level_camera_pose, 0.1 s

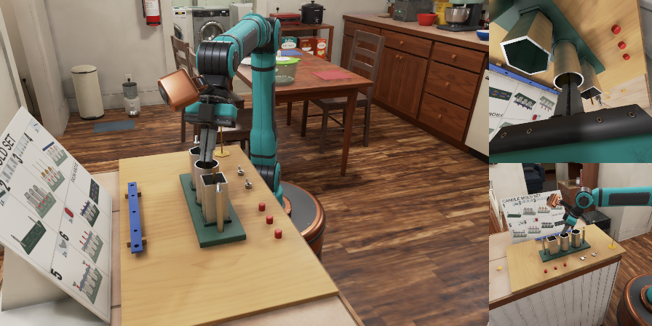R -90 388 802, -12 87 -47, 97 0 -24, 3. Base. Camera 537, 0 45 89, 100 1 0
R478597450488587453597500476003 B500500500

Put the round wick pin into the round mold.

R478597450488587453597500476018
